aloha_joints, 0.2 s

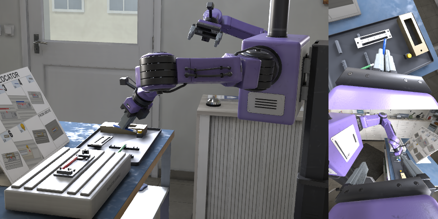R joints 142 93 59 122 136 88 -103, 357 -205 1220, -9 94 -32, 96 17 22, 94. L joints 95 51 71 121 31 65 50, 533 119 938, 59 -20 -78, -32 -95 0, 7. Torso joints 764. Camera -156 1518 1364, 35 -91 -23, -93 -37 2
[1.663, 0.895, 1.238, 2.117, 0.543, 1.128, 0.866, 0.07, 2.473, 1.624, 1.022, 2.122, 2.381, 1.528, -1.791, 1.00, 0.764]

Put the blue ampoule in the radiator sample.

[1.768, 0.969, 1.247, 2.183, 0.556, 1.315, 0.915, 0.00, 2.473, 1.623, 1.023, 2.122, 2.381, 1.528, -1.790, 1.00, 0.763]
